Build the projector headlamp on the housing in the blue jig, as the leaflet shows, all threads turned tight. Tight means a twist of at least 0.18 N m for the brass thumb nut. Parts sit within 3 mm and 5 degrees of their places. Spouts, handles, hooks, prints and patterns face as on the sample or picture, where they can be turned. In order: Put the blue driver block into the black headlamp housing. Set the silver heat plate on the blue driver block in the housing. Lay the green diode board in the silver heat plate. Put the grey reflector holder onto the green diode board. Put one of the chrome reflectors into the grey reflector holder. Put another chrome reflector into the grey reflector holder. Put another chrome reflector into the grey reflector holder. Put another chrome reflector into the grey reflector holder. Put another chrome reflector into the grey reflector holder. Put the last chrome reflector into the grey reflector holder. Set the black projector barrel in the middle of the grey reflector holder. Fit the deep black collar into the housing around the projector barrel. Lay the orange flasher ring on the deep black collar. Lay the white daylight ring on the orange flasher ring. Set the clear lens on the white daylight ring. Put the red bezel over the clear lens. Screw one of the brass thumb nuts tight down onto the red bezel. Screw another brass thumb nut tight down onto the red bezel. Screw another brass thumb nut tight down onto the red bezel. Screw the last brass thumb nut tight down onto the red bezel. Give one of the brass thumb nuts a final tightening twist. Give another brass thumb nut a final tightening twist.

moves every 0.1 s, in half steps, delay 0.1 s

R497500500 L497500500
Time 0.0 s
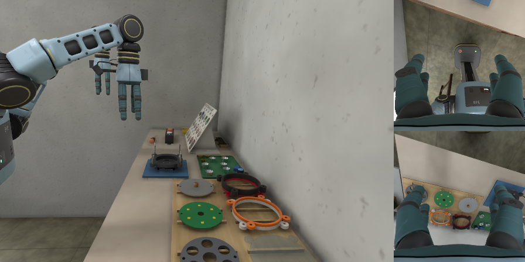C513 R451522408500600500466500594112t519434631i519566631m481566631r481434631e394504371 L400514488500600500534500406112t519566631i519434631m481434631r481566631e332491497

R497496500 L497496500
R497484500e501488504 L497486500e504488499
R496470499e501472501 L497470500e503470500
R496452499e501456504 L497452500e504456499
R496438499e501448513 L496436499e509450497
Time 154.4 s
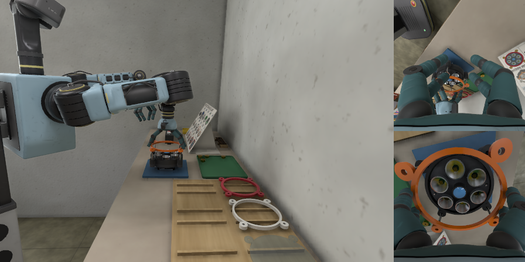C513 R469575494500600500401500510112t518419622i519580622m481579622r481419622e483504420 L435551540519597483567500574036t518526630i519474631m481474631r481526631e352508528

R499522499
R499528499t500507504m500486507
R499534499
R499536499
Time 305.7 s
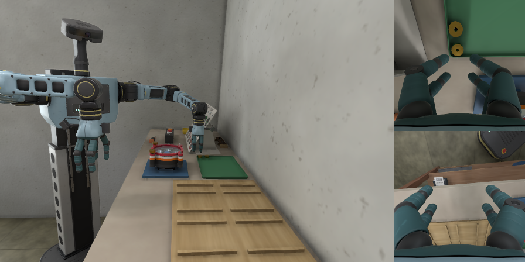C513 R422563410501600499500501600087t519448631i519552631m481552631r481448631e345507402 L506589535499600500508500400033t519525632i519475631m481476631r481524631e462519597

hold
hold
L497508500
L496518501
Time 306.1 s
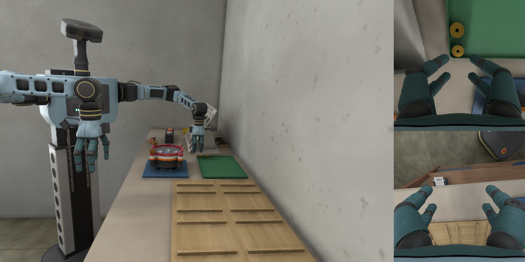C513 R422563410501600499500501600087t519448631i519552631m481552631r481448631e345507402 L506589536500600499509499400033t519525632i519475631m481476631r481524631e462519597

L496530501
L496534501
L497532500
L499524499
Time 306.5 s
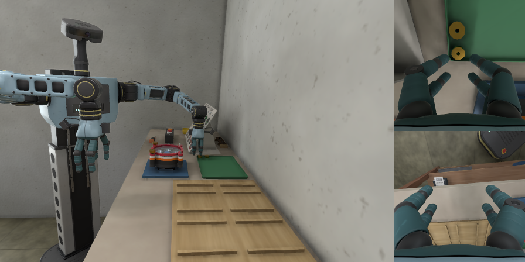C513 R422563410501600499500501600087t519448631i519552631m481552631r481448631e345507402 L506594536500600500509500400033t519525632i519475631m481476631r481524631e463520597

L497514494
L499506490
L497502486
L499502484
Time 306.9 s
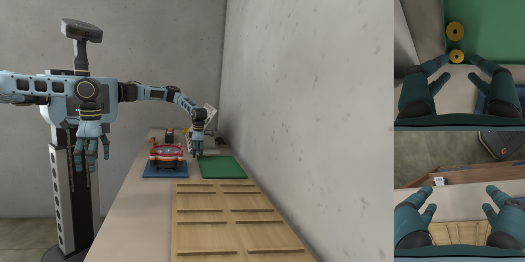C513 R422563410501600499500501600087t519448631i519552631m481552631r481448631e345507402 L506596534500600500509500400033t519525632i519475631m481476631r481524631e464520595

L499504484
L499506487
L499508490
L497508491i500501500
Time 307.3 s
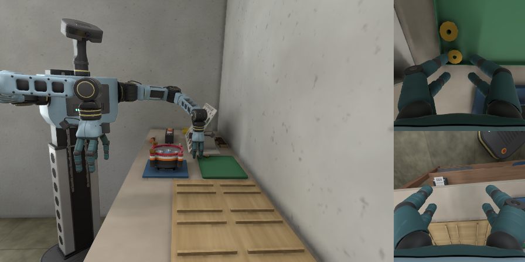C513 R422563410501600499500501600087t519448631i519552631m481552631r481448631e345507402 L506597532500600500509500400034t519525632i519475631m481476631r481524631e465520594

hold
L499504496i500501500
hold
hold
